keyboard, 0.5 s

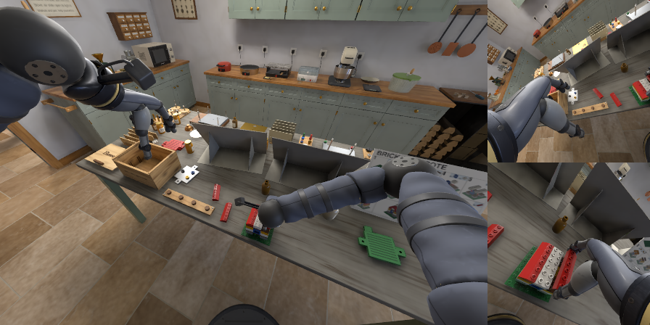R 99 593 329, 0 100 0, 37 0 93, 91, tips 15 -6 124, 24 99 125, 6 99 125, -10 43 56, -22 42 51. L -203 228 326, 0 100 0, -14 0 -99, 93, tips 15 7 124, 23 -101 126, 7 -100 125, -10 -40 66, -22 -40 59. Base. Head 0 43. Camera 713, 0 68 73, 100 0 0

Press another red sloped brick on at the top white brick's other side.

R> a3 f24 s1 l1 x15 L> x1
